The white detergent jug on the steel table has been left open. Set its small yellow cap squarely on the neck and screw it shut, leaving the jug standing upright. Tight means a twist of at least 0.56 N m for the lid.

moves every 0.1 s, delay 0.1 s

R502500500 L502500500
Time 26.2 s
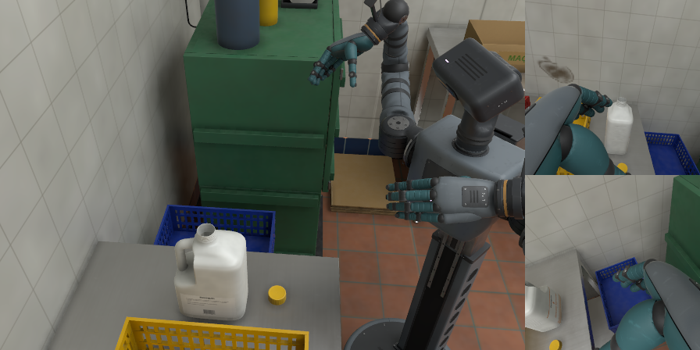C541 R544654522469568433421521558096t515488623i521606624m504606625r487607622l472604602e597672572 L572650414465566566594526524096t515512623i521394624m504394625r487393622l472396602e631686369

hold
Ri501500500r500489501l500498501
Ri502500500m501500500r500458494l502476507
R501499501m502500500r502436467l506446496
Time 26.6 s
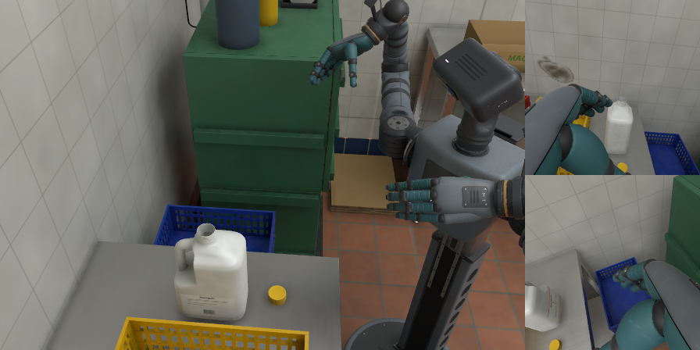C541 R544654522469568433421521558096t515488623i522605624m504606625r487600622l472603603e597672572 L572650414465566566594526524096t515512623i521394624m504394625r487393622l472396602e631686369

Rm502500500r503448447l507438468 L501499501
Ri501500500r502476454l504461454
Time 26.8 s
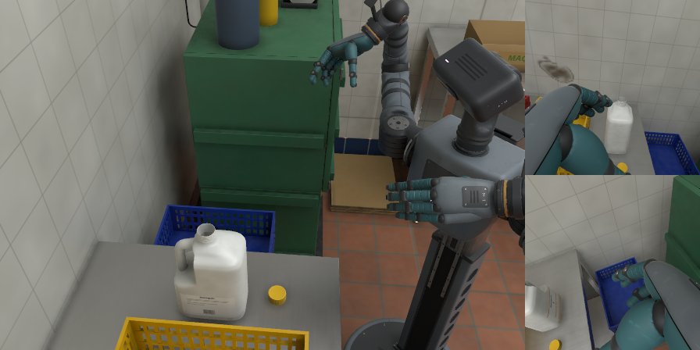C541 R544654522469568433421521558096t515488623i523605624m505606625r488565615l474579609e597672572 L572650414465566566594526524096t515512623i521394624m504394625r487393622l472396602e631686369

Rr501496475l502487462
Rr500500493l500501483
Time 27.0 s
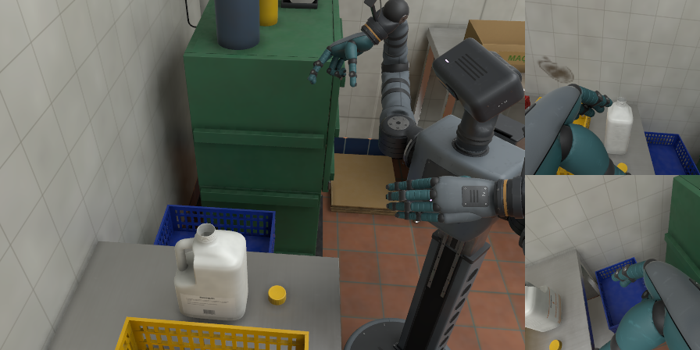C541 R544653522469568433421521558096t515488623i523605624m506606625r490540571l478538570e597672572 L572650414465566566594526524096t515512623i521394624m504394625r487393622l472396602e631686369

Ri500498501r500500497l501500495
R501500499498501498500t500506501i500491501m500494500l501500498
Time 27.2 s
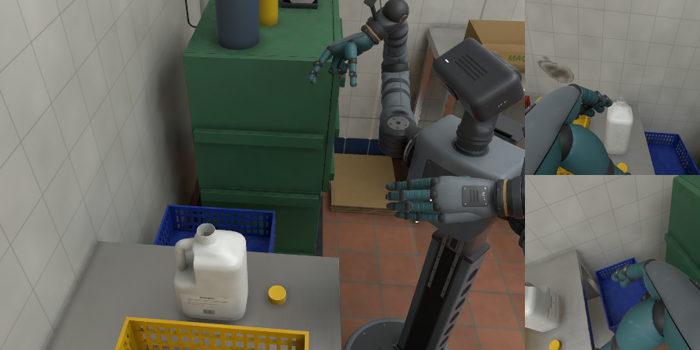C541 R544653522469568433421521558096t515488623i524605624m506606625r490540568l478539561e597672572 L572650414465566566594526524096t515512623i521394624m504394625r487393622l472396602e631686369

R499499499496502496500t500511501i500486501m500488500r500500499
R497497498493503492500t500512501i500488500m500488500l500500499
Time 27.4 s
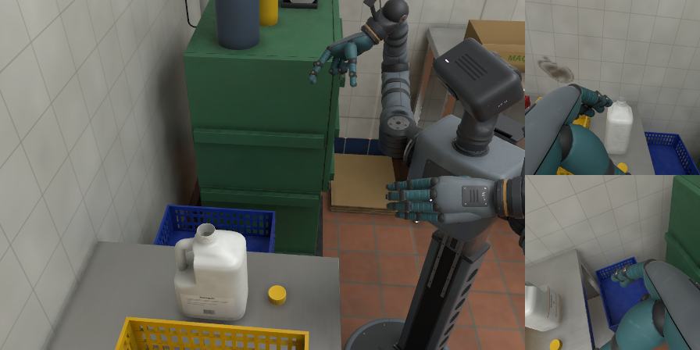C541 R544653522470567432422524558095t515491624i523599626m506603625r490540567l479539560e597671572 L572650414465566566594526524096t515512623i521394624m504394625r487393622l472396602e631686369

R495495496490504487500t500506500i500497499m500490500
R493495494487505483500t500505500i500499500
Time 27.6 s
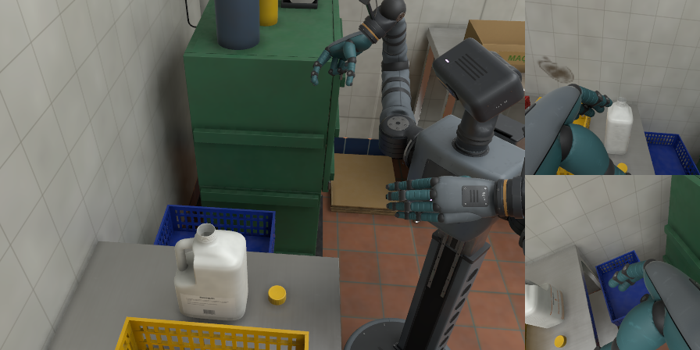C541 R543653521473565429426534558079t515499624i523591625m506595625r490540566l479539560e596668571 L572650414465566566594526524096t515512623i521394624m504394625r487393622l472396602e631686369

R492495492484507481500t500505500i500498500m500498500r500500499e484485497
R492496491483509479500t500510501i500495501m500497500r500501498l500500498e482486497
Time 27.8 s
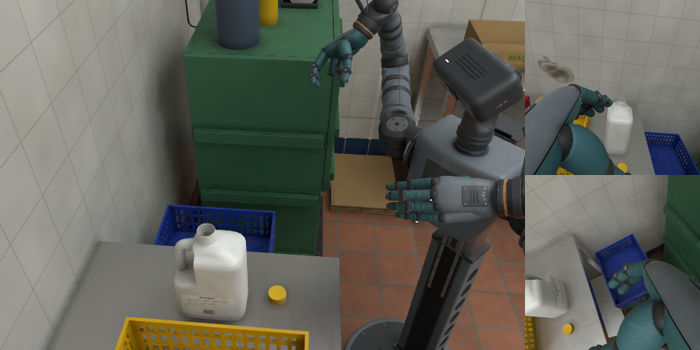C541 R541651519479560423435550557075t515501624i524592625m506591625r490540566l479539560e593664570 L572650414465566566594526524096t515512623i521394624m504394625r487393622l472396602e631686369

R491497490484509478500t500501500i500499500m500499500r500501500l501500500e488485495
R491498489484509478500i500501500r500500501e492486495 L502500500
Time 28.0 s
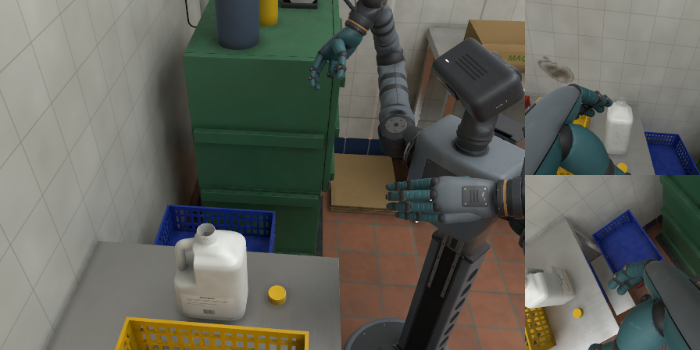C541 R539650517482553417448567553068t515506625i523589626m506590625r490540565l478539559e590661569 L571650414465566566594526524096t515512623i521394624m504394625r487393622l472396602e631686369

R492499488484509479500m500501500r500500501l500500501e492488495
R492501487485510479500
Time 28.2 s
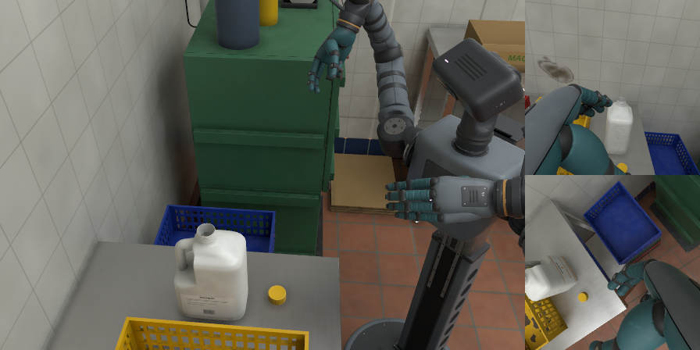C541 R536650514484545412465581547071t515504624i524590626m506590625r490540566l479539560e589658568 L571650414465566566594526524096t515512623i521394624m504394625r487393622l472396602e631686369

R491503485485510478500
R491504484486510478500
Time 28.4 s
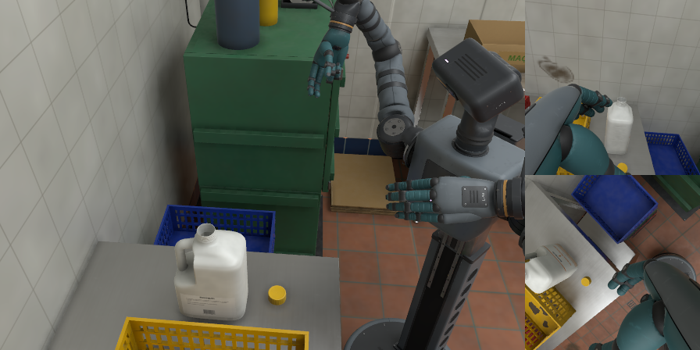C541 R534650511484537408482590540072t515503624i524590625m506591625r490540566l478539560e586656567 L572650414465566566594526524096t515512623i521394624m504394625r487393622l472396602e631686369

R491506483486510478500
R491508482486511478500
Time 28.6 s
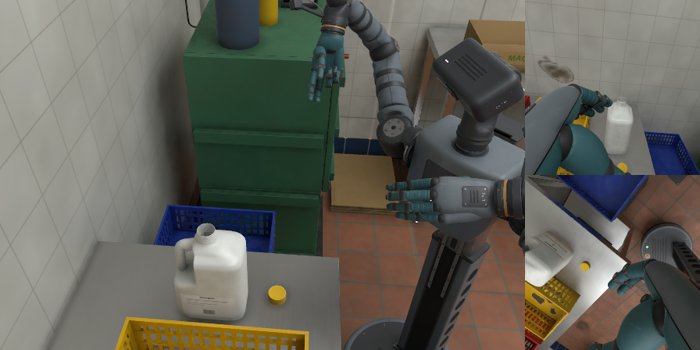C541 R532651507483530406501595530072t515503624i524590625m506591625r490540566l478539560e584655567 L571650414465566566594526524096t515512623i521394624m504394625r487393622l472396602e631686369

R492510481487512477500e485505501
R492513479488512477500
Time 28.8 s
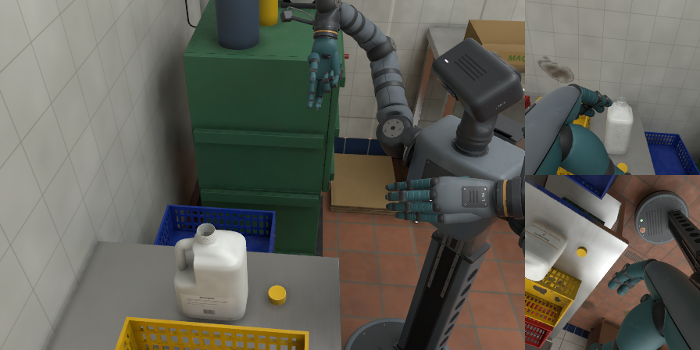C541 R529652503479523405520596519072t515503624i524590625m506591625r490540566l478539560e581656567 L571650414465566566594526524096t515512623i521394624m504394625r487393622l472396602e631686369

R491517476488512478500
R491520474488512478500
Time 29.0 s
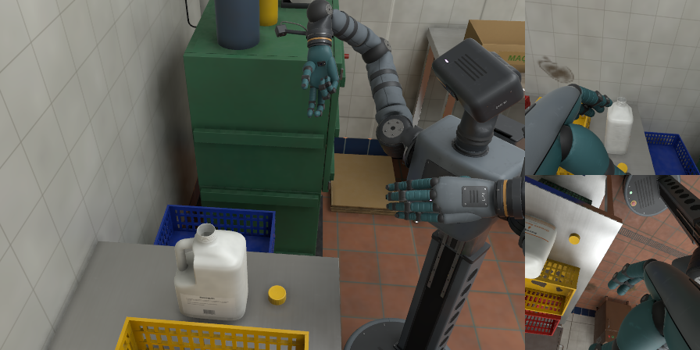C541 R527656497474518405538592507072t515503624i524590625m506591625r490540566l478539560e579657567 L571650414465566566594526524096t515512623i521394624m504394625r487393622l472396602e631686369

R492523473488512478500
R492527471488513478500
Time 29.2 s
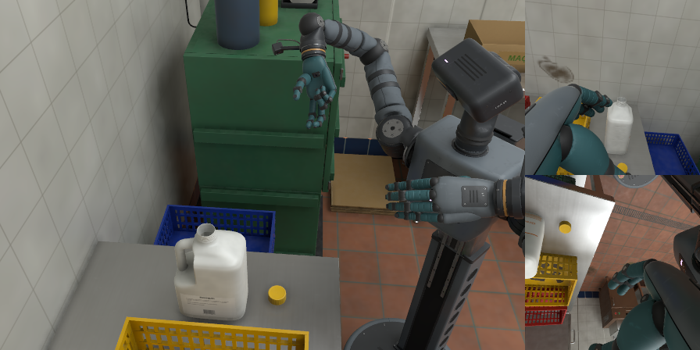C541 R525659493469515406550586497072t515503624i524590625m506591625r490540566l478539560e578658567 L571650414465566566594526524096t515512623i521394624m504394625r487393622l472396602e631686369

R491532469488514478500
R491537467489515478500
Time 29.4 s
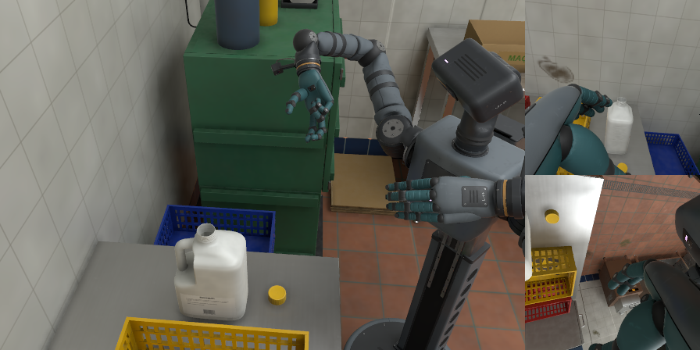C541 R521667485460512409566572480072t515503624i524590625m506591625r490540566l478539560e576660568 L571650414465566566594526524096t515512623i521394624m504394625r487393622l472396602e631686369

R492541466489515479500
R493545465490515479500
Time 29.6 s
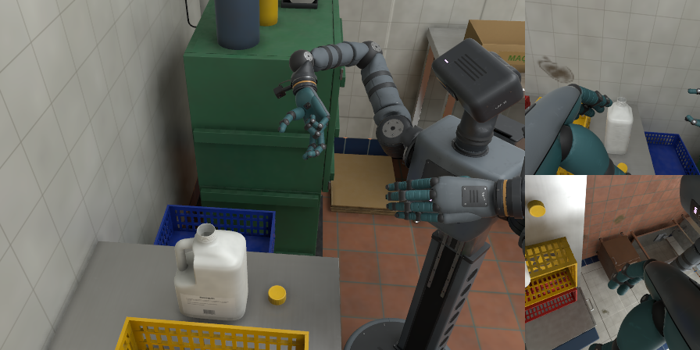C541 R519673479454512412573562470072t515503624i524590625m506591625r490540566l478539560e574660568 L571650414465566566594526524096t515512623i521394624m504394625r487393622l472396602e631686369

R493548464491516479500
R494550465492517479500
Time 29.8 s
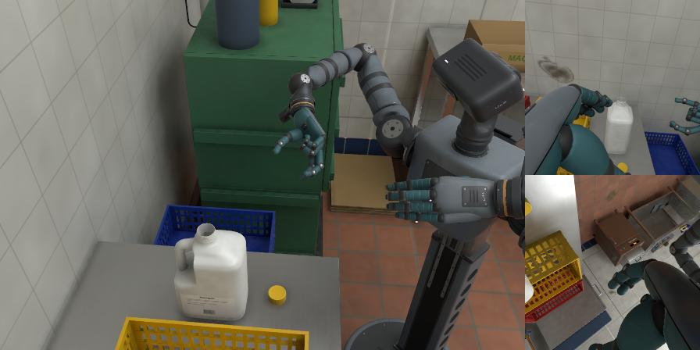C541 R516686469444514418578542453072t515503624i524590625m506591625r490540566l478539560e567663567 L572650414465566566594526524096t515512623i521394624m504394625r487393622l472396602e631686369

R495550466493517479500
R496550468494517479500
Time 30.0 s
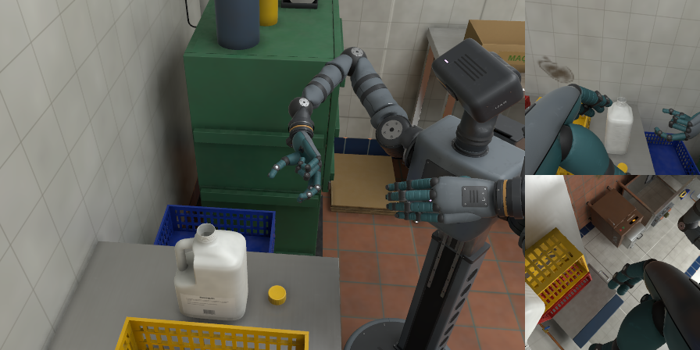C541 R514697462436519426576526441072t515503624i524590625m506591625r490540566l478539560e558667564 L571650414465566566594526524096t515512623i521394624m504394625r487393622l472396602e631686369

R496548471496518480500
R497542475498518480500
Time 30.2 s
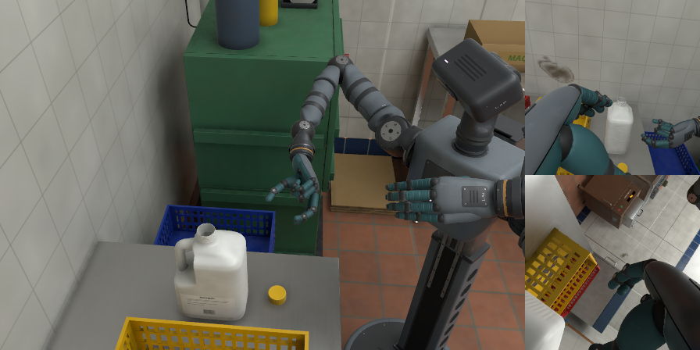C541 R512709455430527433571511430072t515503624i524590625m506591625r490540566l478539560e549673561 L571650414465566566594526524096t515512623i521394624m504394625r487393622l472396602e631686369

R499535479498517481500e471533482
R499532483499517482500
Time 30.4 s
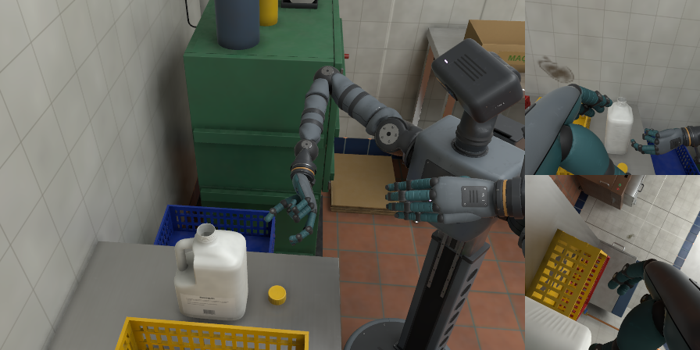C541 R511718450427537443561499421072t515503624i524590625m506591625r490540566l478539560e543680557 L571650414465566566594526524096t515512623i521394624m504394625r487393622l472396602e631686369

R498531486501518481500
R499530488503519480500
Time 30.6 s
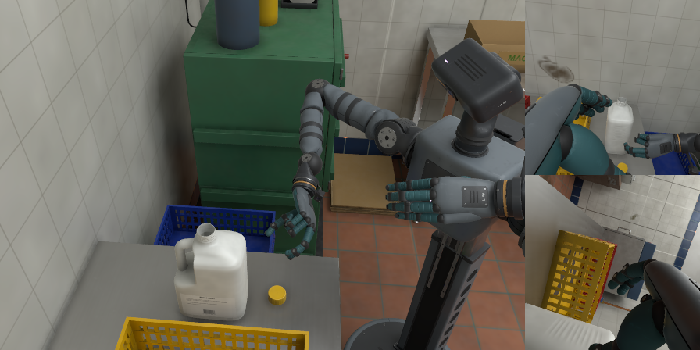C541 R510725447426548453549490413072t515503624i524590625m506591625r490540566l478539560e539693553 L572650414465566566594526524096t515512623i521394624m504394625r487393622l472396602e631686369

R500525488504519480500
R500521490504520481500e492543469
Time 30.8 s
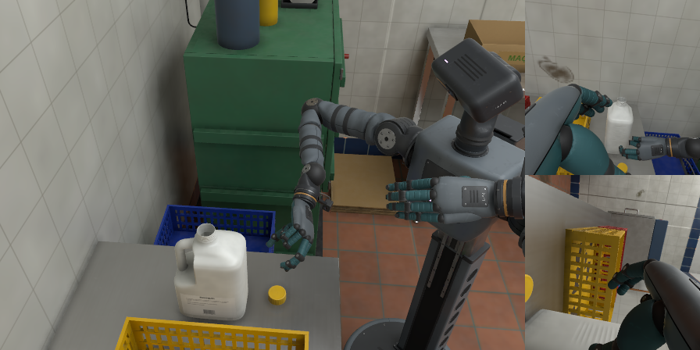C541 R510732444429561465534486407072t515503624i524590625m506591625r490540566l478539560e538705548 L572650414465566566594526524096t515512623i521394624m504394625r487393622l472396602e631686369

R499518491504521482500e492535466
R499516493505522482500
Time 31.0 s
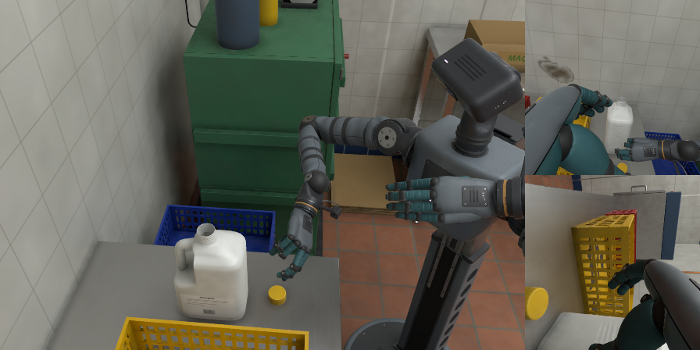C541 R510737443434572478517485403072t515503624i524590625m506591625r490540566l478539560e536713541 L572650414465566566594526524096t515512623i521394624m504394625r487393622l472396602e631686369

R499515495506522482500
R499513496506520484500
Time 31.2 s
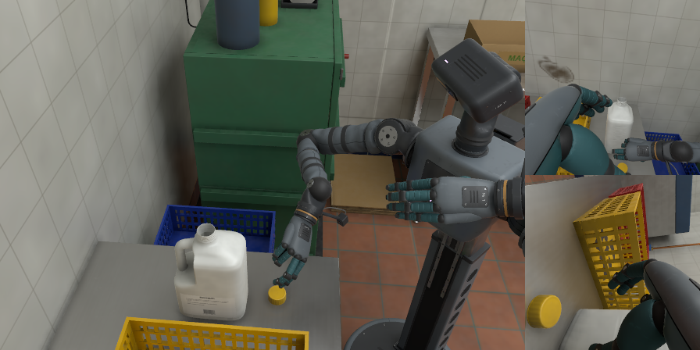C541 R510741441442581491498488401072t515503624i524590625m506591625r490540566l478539560e534719533 L572650414465566566594526524096t515512623i521394624m504394625r487393622l472396602e631686369

R499509497506517487500
R499506499505514490500
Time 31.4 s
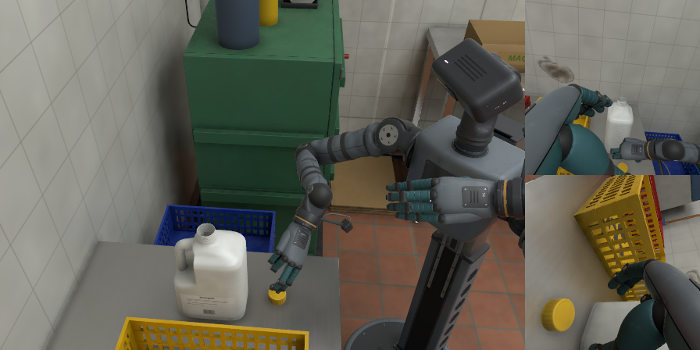C541 R510744441452588503483493402072t515503624i524590625m506591625r490540566l478539560e533722526 L572650414465566566594526524096t515512623i521394624m504394625r487393622l472396602e631686369

R500503500503510493500
R500502500502506496500
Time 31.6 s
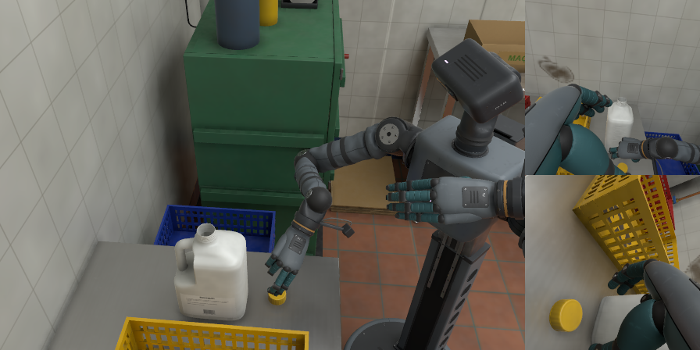C541 R509745441458590509475497403072t515503624i524590625m506591625r490540566l478539560e533722523 L572650414465566566594526524096t515512623i521394624m504394625r487393622l472396602e631686369

hold
hold
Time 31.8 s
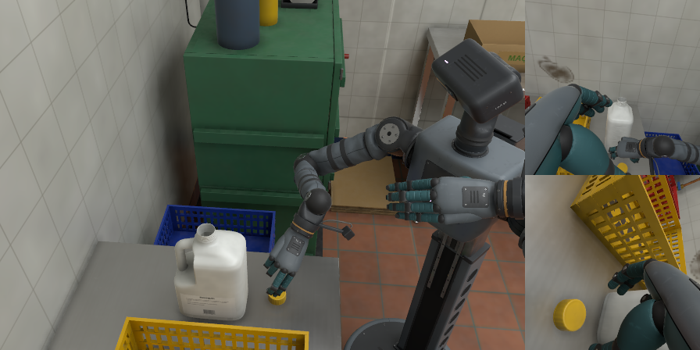C541 R509746440462592513469500405072t515503624i524590625m506591625r490540566l478539560e533723520 L572650414465566566594526524096t515512623i521394624m504394625r487393622l472396602e631686369

hold
hold
hold
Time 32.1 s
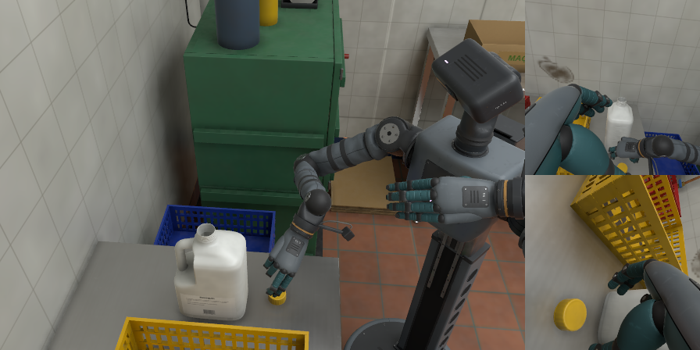C541 R509746441461591512469500405072t515503624i524590625m506591625r490540566l478539560e533723521 L572650414465566566594526524096t515512623i521394624m504394625r487393622l472396602e631686369

R501499502
hold
hold
